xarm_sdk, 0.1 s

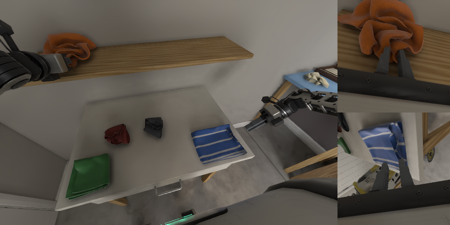R 327 -454 883, 0 71 -71, -1 -71 -71, 22. L 608 237 1146, 94 -6 -34, -7 -100 0, 17. Base. Head -14 49. Camera 116 -19 1343, 64 -16 -75, -25 -97 0
right.set_servo_cartesian([327.0, -453.7, 882.6, -135.1, 0.4, -0.4])
right.set_gripper_position(167)
left.set_servo_cartesian([608.4, 237.2, 1146.2, 180.0, -70.1, -3.8])
left.set_gripper_position(131)
base.move(0.0, 0.0, 0.0)
head.move(-14.2, 48.6)

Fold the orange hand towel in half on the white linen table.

left.set_servo_cartesian([611.2, 237.0, 1144.7, 179.9, -70.1, -3.7])
